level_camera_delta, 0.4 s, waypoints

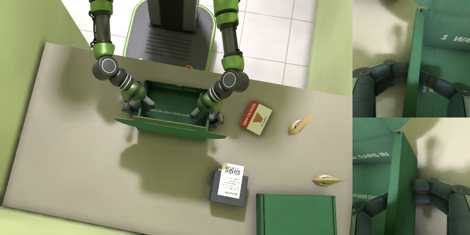R -137 1358 263, 18 81 -56, -97 24 3, 7, tips 0 -15 128, 12 9 128, -12 10 127. L 110 1366 220, -6 81 -58, -99 1 12, 4, tips 0 10 127, 12 -10 130, -12 -11 130. Base. Camera 1383, 0 98 18, 100 0 0

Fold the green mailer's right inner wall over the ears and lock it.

R498498495491522531493t500507497i500496500m500495500 L498506501500501501496t500490494i500508496m500510495 B500500500
